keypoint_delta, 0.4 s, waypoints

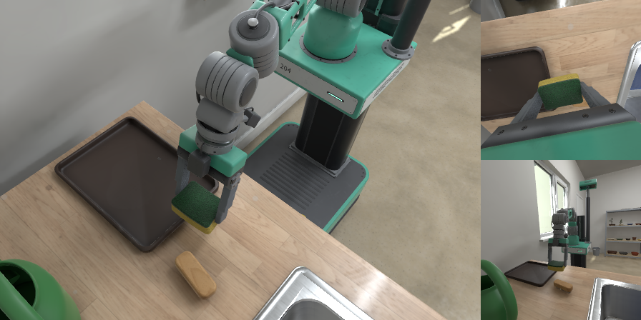R -35 667 407, -15 96 -21, 81 0 -59, 85. Camera 748, 5 79 61, 100 -6 0

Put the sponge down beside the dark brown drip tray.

R575510487505501493503500506
